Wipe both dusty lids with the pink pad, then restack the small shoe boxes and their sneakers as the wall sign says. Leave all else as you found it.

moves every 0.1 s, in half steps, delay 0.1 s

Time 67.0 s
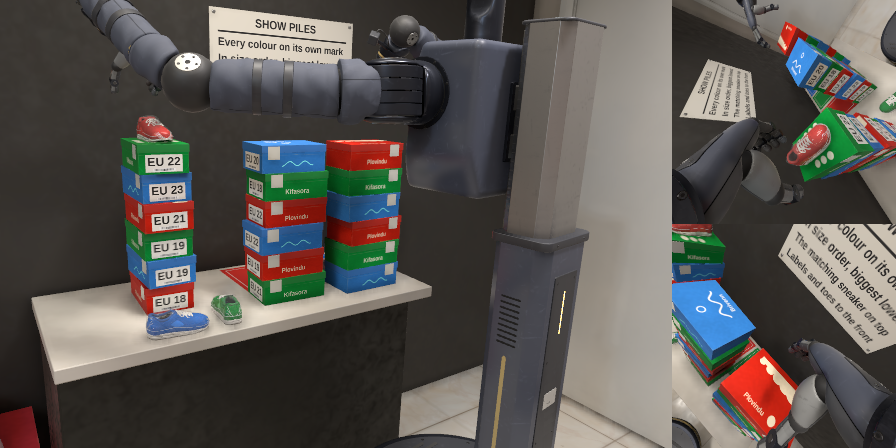C514 R522514603502600494426505567096t515475616i521618616m504620617r488619613l473611597e601488639 L394502557470587540420500440068t515495624i521412625m504412625r487412621l473410609e438499488

B500500479
R497500497 L497500495
L496500493
hold
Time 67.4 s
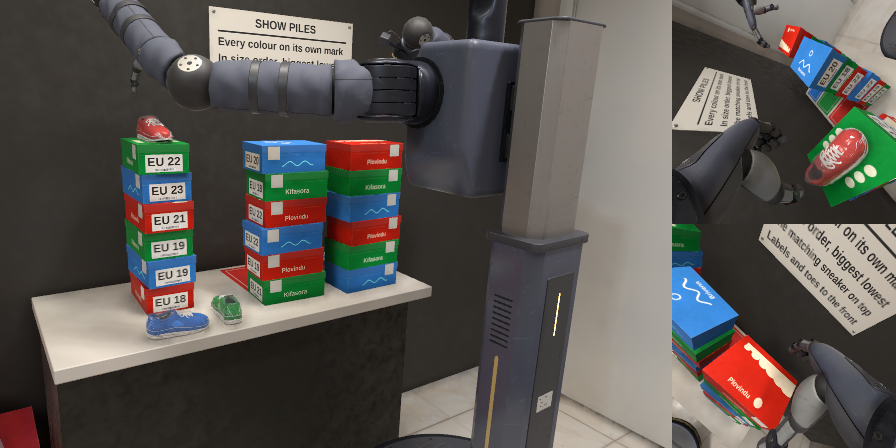C514 R527514606501600494430505571096t515475616i521618616m504620617r488619613l473611597e606488638 L396502567472587541417500444068t515495624i521412625m504412625r487412621l473410609e437499493

hold
Rl499503497
hold
hold
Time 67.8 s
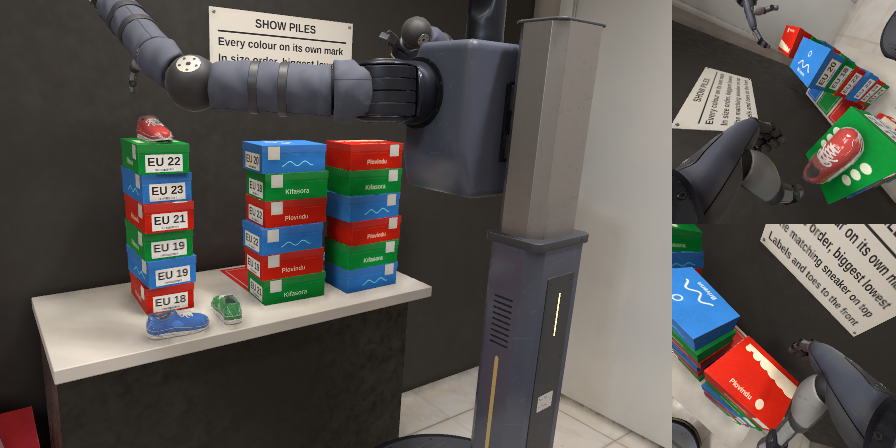C514 R527514606501600494430505571096t515475616i521618616m504620617r488619613l473611597e605488638 L396502566472587541417500444068t515495624i521412625m504412625r487412621l473410609e437499492

hold
R522504508497494497500 L498516498500494500500
R547510519495486495500 L495530497500490500500
R568514532495476495500 L495534497500488502500
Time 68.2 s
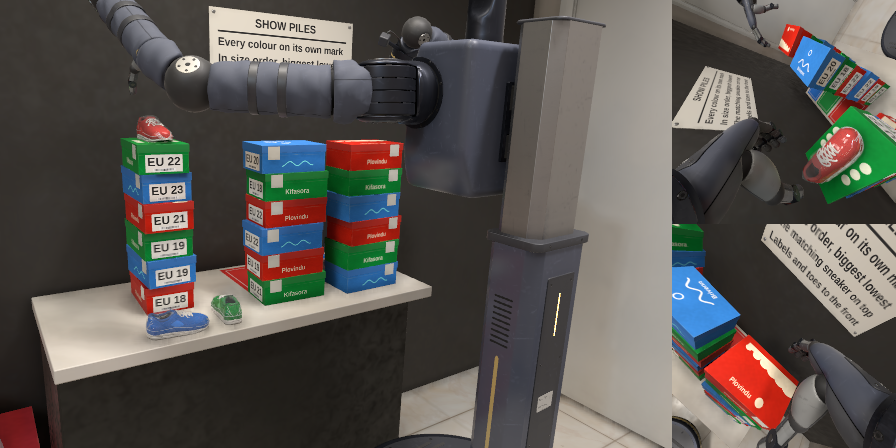C514 R531515608504600492426508567096t515475616i521618616m504620617r488619613l473612597e612490638 L395506566471587540419500441068t515495624i521412625m504412625r487412621l473410609e437502490

R582520548497468497500 L497530497500490502500
R584526558500468500500 L500518498500494500500
R580530558503472503500 L500504500
R576538557507476503500
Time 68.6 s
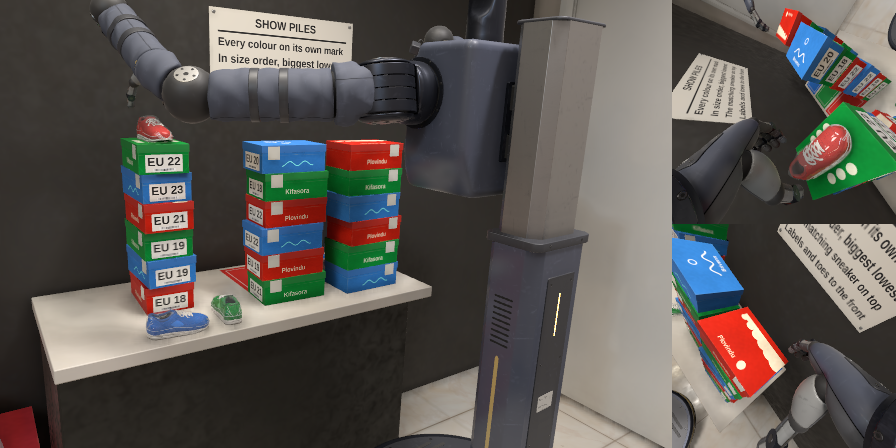C514 R549520620506600493413508548096t515475616i521618616m504620617r488619613l473612597e640499634 L394510565469587539422500437068t515495624i521412625m504412625r487412621l473410609e437504487

R573548556511480502500
R568556551517486503500l499503497
R565558543519492502500
R550550532516498501500
